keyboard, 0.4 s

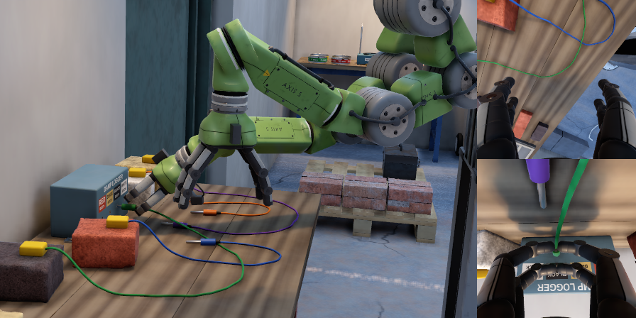R -208 470 1527, -73 67 12, -16 0 -99, 2, tips 19 -9 129, 18 9 130, -18 8 129, -18 -8 129. L -10 350 1204, -2 100 1, 95 2 32, 126, tips 18 74 147, 18 -74 147, -18 -74 147, -18 74 147. Base. Camera 516, 1 23 97, 100 -4 0

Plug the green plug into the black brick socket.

R> a8 r2 w2 x2 thumb 0 2 -1 index 0 -3 0 middle 0 -2 0 ring 0 4 0
